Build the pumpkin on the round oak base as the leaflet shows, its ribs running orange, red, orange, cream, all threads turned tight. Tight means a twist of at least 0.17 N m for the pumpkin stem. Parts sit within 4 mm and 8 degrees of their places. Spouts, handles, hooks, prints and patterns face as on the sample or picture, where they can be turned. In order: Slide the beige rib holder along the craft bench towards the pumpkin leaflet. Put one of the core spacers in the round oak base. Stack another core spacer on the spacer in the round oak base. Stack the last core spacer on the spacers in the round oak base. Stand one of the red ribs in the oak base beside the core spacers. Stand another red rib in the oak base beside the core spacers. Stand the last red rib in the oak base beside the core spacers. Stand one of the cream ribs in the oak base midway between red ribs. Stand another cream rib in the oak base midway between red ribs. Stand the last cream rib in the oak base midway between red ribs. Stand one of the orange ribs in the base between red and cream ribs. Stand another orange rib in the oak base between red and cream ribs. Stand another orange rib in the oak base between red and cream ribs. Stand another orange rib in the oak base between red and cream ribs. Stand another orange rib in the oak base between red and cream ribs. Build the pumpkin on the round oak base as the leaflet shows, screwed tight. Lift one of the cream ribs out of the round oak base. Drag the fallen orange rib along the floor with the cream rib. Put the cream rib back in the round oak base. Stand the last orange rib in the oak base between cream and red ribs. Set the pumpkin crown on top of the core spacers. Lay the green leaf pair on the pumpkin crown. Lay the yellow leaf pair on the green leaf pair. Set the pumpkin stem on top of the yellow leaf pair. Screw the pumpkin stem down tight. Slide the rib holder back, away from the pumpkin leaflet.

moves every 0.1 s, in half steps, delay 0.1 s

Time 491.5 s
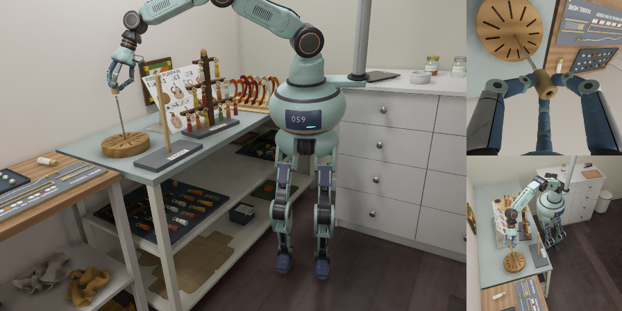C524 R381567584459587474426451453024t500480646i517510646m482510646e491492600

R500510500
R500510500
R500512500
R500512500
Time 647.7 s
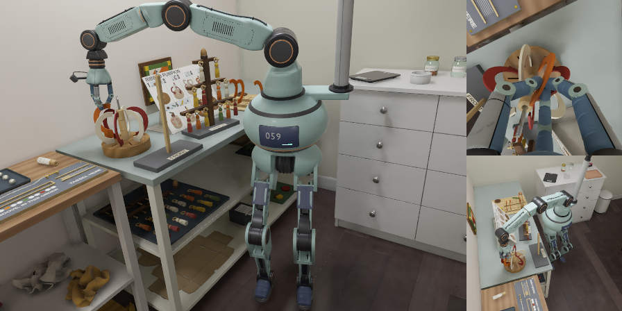C524 R364584584491599495495505600000t500489646i505504646m495504645e454507573

hold
hold
R500502500
R502506500
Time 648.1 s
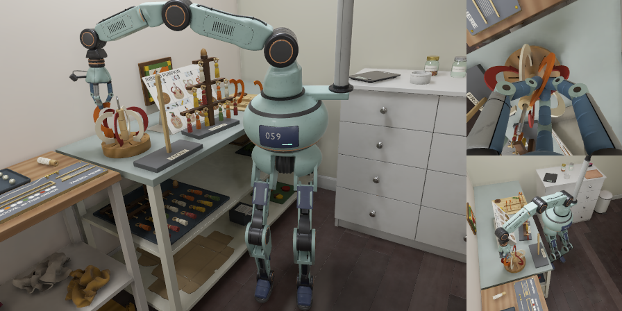C524 R364584584491599495495505600000t500489646i505504646m495504645e453507573

R502508500
R502508500
R502508500
R500510500
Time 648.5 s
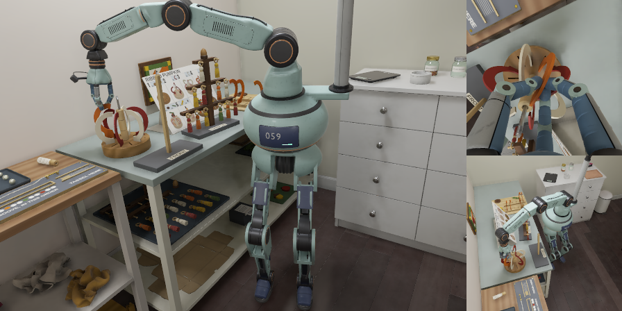C524 R364586584491599495495505600000t500489646i505504646m495504645e454507573

R500512500
R500512500
R500510500
R500500500
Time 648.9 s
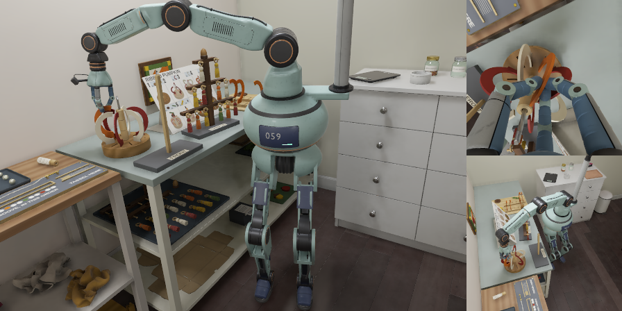C524 R364588584491599495495505600000t500489646i506504646m495504645e453508573

hold
hold
hold
hold
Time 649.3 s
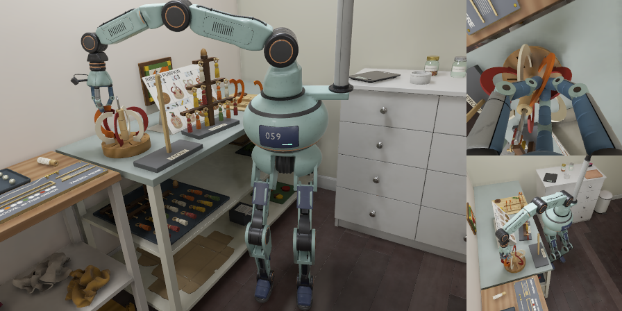C524 R364588584491599495495505600000t500489646i506504646m495504645e453508573

hold
R500488500
R500480500
R500484500
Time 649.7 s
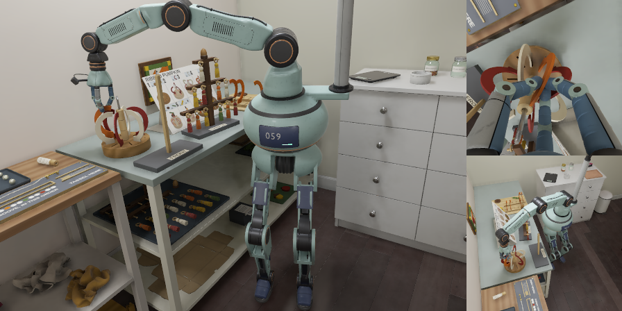C524 R364587583491599495495505600000t500489646i506504646m495504645e453508573

R500494500
R500498500
hold
hold
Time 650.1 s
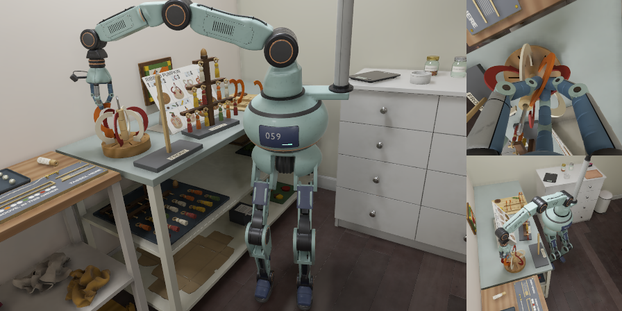C524 R364585584491599495495505600000t500489646i506504646m495504645e454507573

R498504500
R496506499
R496508499
R496508501
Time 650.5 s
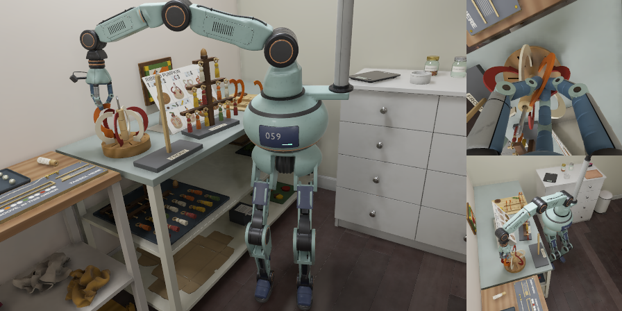C524 R364586583491599495495505600000t500489646i506504646m495504645e453508573

R498508500
R500508500
R500510500
R500512500
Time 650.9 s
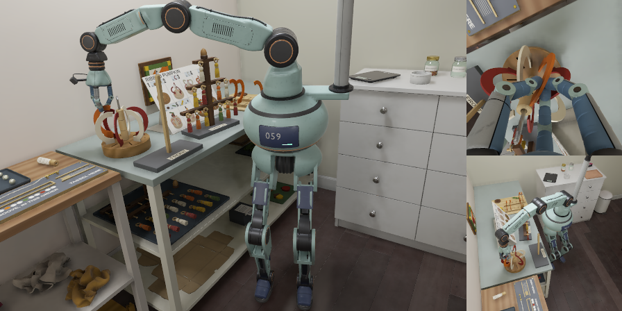C524 R363588584491599495495505600000t500489646i506504646m495504645e453509573

R500512500
R500510500
R500510500
R500512500
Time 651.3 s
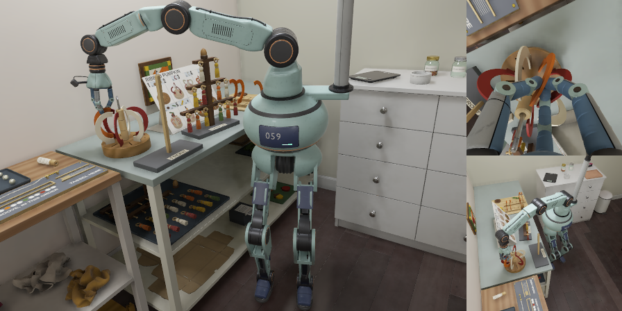C524 R363590584491599495495505600000t500489646i506504646m495504645e452510573

R500512500
R500510500
R500510500
R500510500
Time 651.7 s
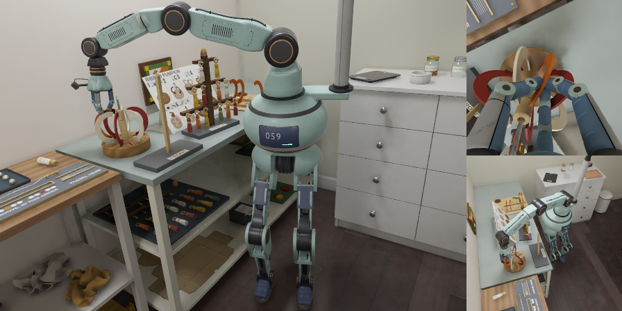C524 R363592584491599495495505600000t500489646i506504646m495504645e452511573

R500500500
hold
hold
hold
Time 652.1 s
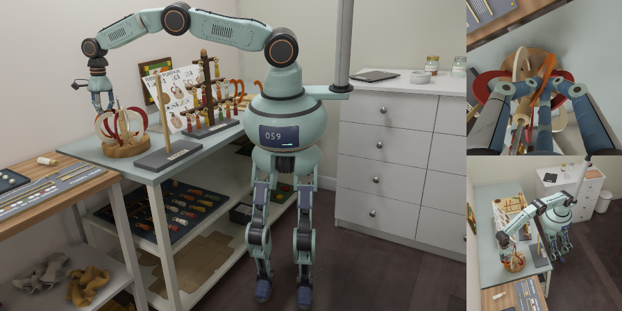C524 R363592584491599495495505600001t500489646i506504646m495504645e452511573

hold
hold
Rt500516491i483489487m517489487
Rt500507497i492495495m508495495
Rt500499500i501500500m499500500
Rt500497500i502501500m498501500
Rt500496500i503502500m496502500
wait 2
Rt500501500i501501500m497502501
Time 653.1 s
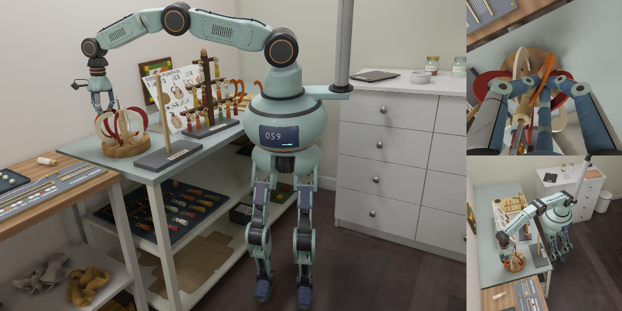C524 R363592583491599495495505600007t500484647i509506646m494505645e452511573

Rt500502499m496503501
hold
Rm495503502
R502490502
R502474502t500499500i502501500m492505503
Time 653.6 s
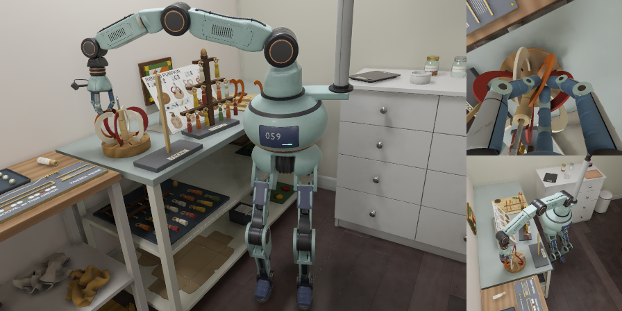C524 R363592583491600495495504600008t500485646i510507646m493505644e452511573

R503460504t500492500i509505500m484509502
R505452507m487507501
R520446519500498502500i507503501m494503500
R537442536500496502500i504501501m500499500
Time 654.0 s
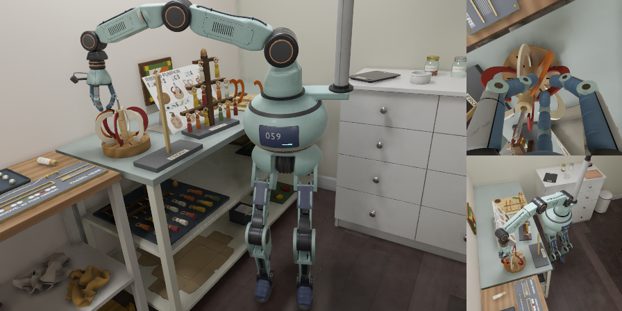C524 R364585584491599495495505600026t500479646i516510646m480512647e454507573

R550444549500494500500
R558454558500492500500
R565466563500490500500
R570474566500490500500
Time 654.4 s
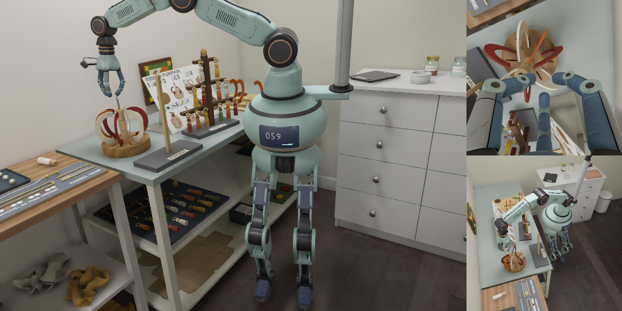C524 R374574594490599495491504599029t500478646i519511647m480512647e462491576

R573480572500488500500
R575484575500486500500
R577490575500484500500
R577494573500484500500
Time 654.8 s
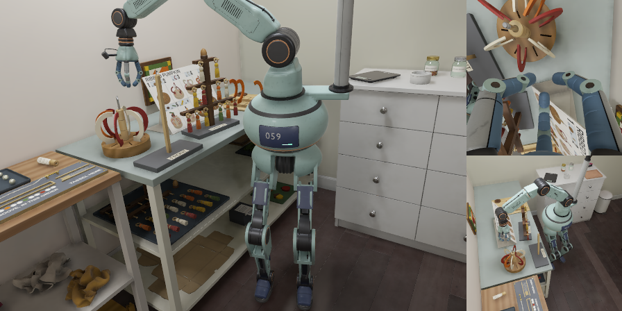C524 R390569609489599494482504598029t500478646i519511647m480512647e472479582

R579496574500484500500
R579498574500482500500
R577498575502482502500
R577500575502484502500
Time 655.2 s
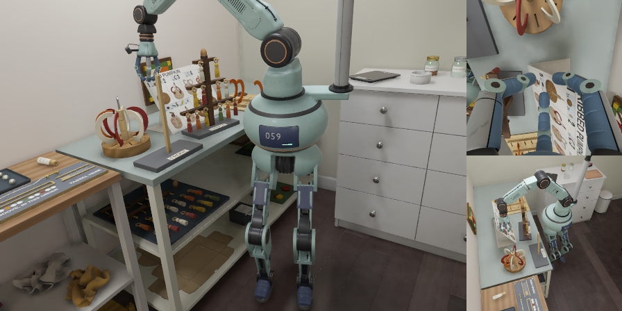C524 R407568625489599492469504595029t500478646i519511647m480512647e481472588

R577500573500484500500
R579502574500482500500
R579502574502482500500
R577502575502484502500
